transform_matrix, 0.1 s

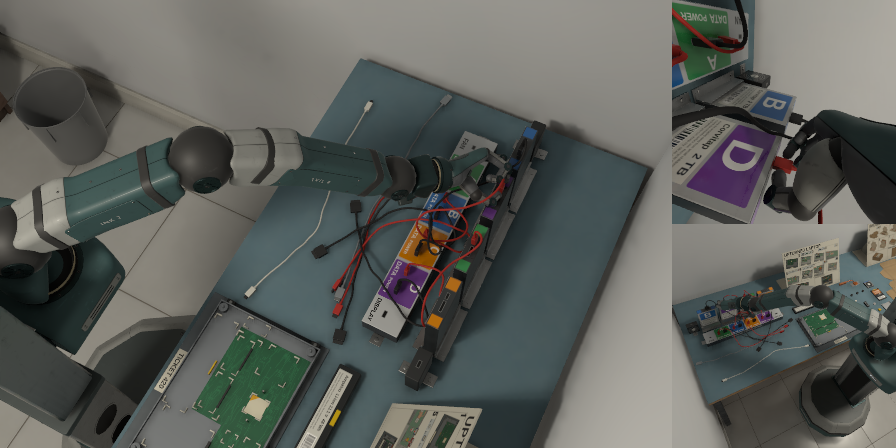R 581 -650 159, 1 -86 -51, 99 -4 9, 9, tips 18 29 106, 18 64 108, 6 43 74. Base. Camera -140 -760 1431, 37 26 -89, 45 -89 -7
matrix: 0.103 0.995 0.011 0.581 0.505 -0.043 -0.862 -0.650 -0.857 0.094 -0.507 0.159; gripper: 0.009; thumb: 0.018 0.029 0.106; index: 0.018 0.064 0.108; middle: 0.006 0.043 0.074
base: 0.000 0.000 0.000

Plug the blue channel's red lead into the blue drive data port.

matrix: 0.102 0.995 0.011 0.580 0.505 -0.043 -0.862 -0.645 -0.857 0.094 -0.507 0.165; gripper: 0.012; thumb: 0.018 0.027 0.106; index: 0.018 0.066 0.108; middle: 0.006 0.043 0.075
